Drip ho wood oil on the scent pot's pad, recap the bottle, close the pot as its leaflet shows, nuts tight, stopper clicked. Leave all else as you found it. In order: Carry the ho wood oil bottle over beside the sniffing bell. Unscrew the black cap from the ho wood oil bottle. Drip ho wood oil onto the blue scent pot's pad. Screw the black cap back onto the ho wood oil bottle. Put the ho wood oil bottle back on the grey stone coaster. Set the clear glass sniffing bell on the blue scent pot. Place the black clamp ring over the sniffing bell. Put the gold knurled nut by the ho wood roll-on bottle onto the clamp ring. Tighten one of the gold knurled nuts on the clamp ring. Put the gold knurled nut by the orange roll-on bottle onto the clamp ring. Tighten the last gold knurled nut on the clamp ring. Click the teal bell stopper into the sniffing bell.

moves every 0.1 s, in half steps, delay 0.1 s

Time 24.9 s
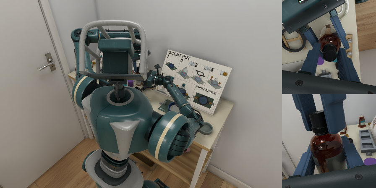C539 R484665503407500538538500593044e560676412 L491654499500600499407500464032e416599493

L500496498502614498500
L500496498500612498500e500512506
L500500498500614498500
L500500500502614498500
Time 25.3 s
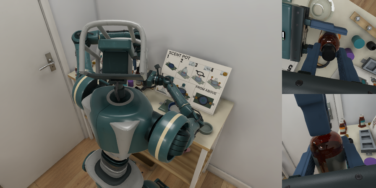C539 R484665503407500538538500593044e560676412 L491654499500600499413500549032e416603494

L500500500502612498500e500512506
L500500500500612498500
L500500500500612498500
L500500500502614498500e500512504
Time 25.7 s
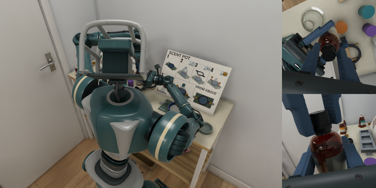C539 R484665503407500538538500593044e560676412 L491654499499600499481501598032e416606496

L500500500502614498500
L500500498502614498500
L500500500500612498500e500510504
L500500500500612498500
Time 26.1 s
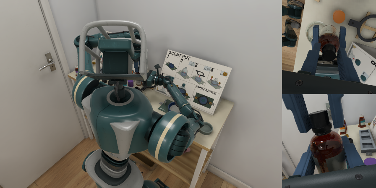C539 R484665503407500538538500593044e560676412 L491654499500600500563500577032e416610497

L500500500502612498500
L498502500502606498483e500510504
L500500500500564498500
hold
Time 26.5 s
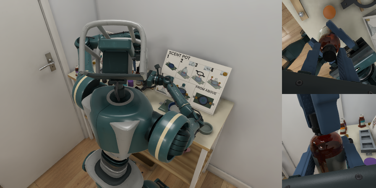C539 R484665503407500538538500593044e560676412 L491654499500600500600500509027e416612498

L500500500500502500500
L500500500500492500500
L500500500500456502500
L500498500500416502500
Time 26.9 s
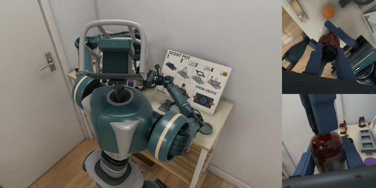C539 R484665503407500537537500593044e560676412 L492654499500600500599500513024e417612498

L500498500500398502500e498484494
L500500500498396502500
L500498498498394502500
L500498500500396502500e500486494
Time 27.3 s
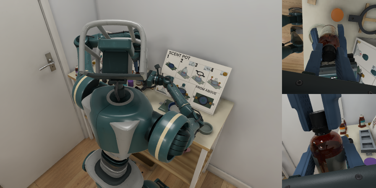C539 R484665503407500537537500593044e560676412 L491654499500600499562501578024e416610498

L500498500500396502500
L500498500500394502500
L500500500498394502500e500484494
L500500500498396502500
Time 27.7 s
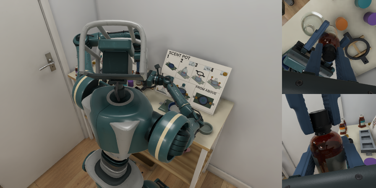C539 R484665503407500538538500593044e560676412 L491654499500600500486500599024e416608497

L500498500500396502500
L500498500500394502500e500484492
L500498500498394502500
L502498500498396502500e502482492
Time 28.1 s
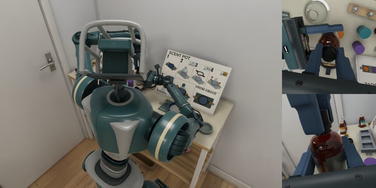C539 R484665503407500537537500593044e560676412 L491654499500600500419500559024e416604495

L502500500500396502500
L500500500500396502500
L500498500498394502500e500482490
L500498500498396502500
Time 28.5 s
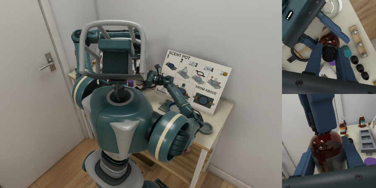C539 R484665503407500537537500593044e560676412 L491653499500600500402499482024e416601494

L502498500500396502500
L500498500500394502500e502480490
L500500500498394502500
L500498500498404502500e503478488
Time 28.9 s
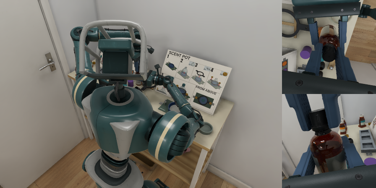C539 R484665503407500537537500593044e560676412 L491653499500600500445500417024e416597491

L500494500500440502500
L500488500
L500492500500498500500
hold
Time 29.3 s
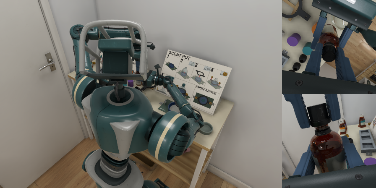C539 R484665503407500538538500593044e560676412 L491652499499600500479500402024e417593489

hold
L500492500
R506500498 L498484500
R531506482498500496500 L498482500
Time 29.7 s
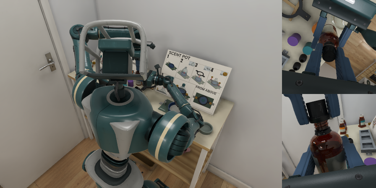C539 R484665503407500538538500593044e560676412 L491651499499600500479499402024e417593489

R560514465496502492500 L498484500
R582520454493504486500e576488448 L500490500
R590524449491504480500e581474444
R597526447487506475500 L500500500
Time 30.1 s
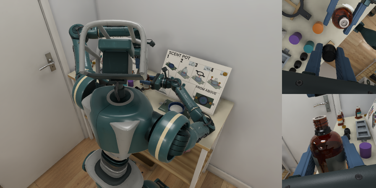C539 R499668494409509540540501592044e571675404 L491648499499600500478500402024e416592489

R601530445482506469500
R607532443480508465500
R613534438478510459500
R613532438476510457500
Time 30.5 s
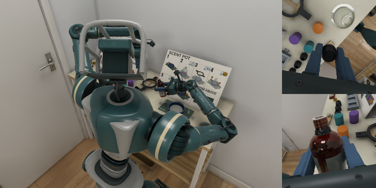C539 R522675482417535542546503589044e588666389 L491648499499600500478499402024e416592489

R613532440476510455500
R609532444476512453500
R603528447476512455500
R594524451476510457500
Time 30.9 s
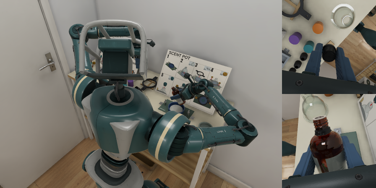C539 R546682468438568539555502584044e598652375 L491648499499600500478499402024e416592489

R580520458478508463500e513454475
R549510476487506477500
R516502493
R502500500
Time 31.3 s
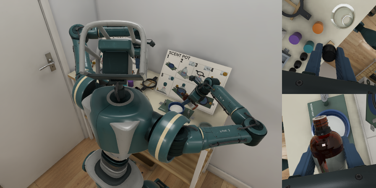C539 R559685461456584533560500580044e601643369 L491648499499600500478499402024e416593489

hold
hold
hold
hold
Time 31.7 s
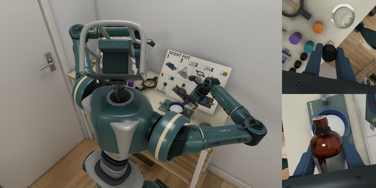C539 R560685461457584532560500580044e601643370 L491648499499600500478499402024e416593489

R498498502
hold
hold
hold
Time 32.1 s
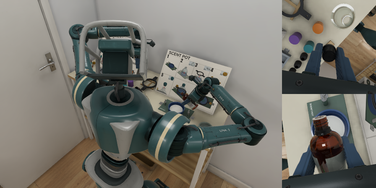C539 R559685461457584532560500580044e601643370 L491648499499600500478499402024e416593489

R504514500487500483500
R510526498476500465500
R514528495472500459500
R516526491470500459500
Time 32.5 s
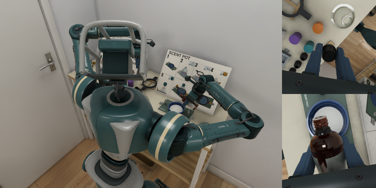C539 R561689461471593522559500580044e600640375 L491648499499600500478499402024e416592489

R515522489472500459500
R514518491472500459500
R512510493472500459500
R508502494472500459500
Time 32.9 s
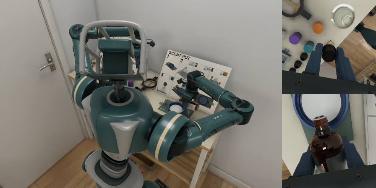C539 R564694459501600500559500580044e595635389 L491648499499600500478500402024e416592489

R506494496472500459500
R506492496472500461500
R504492498476500469500
R500492500483500475500e462472540
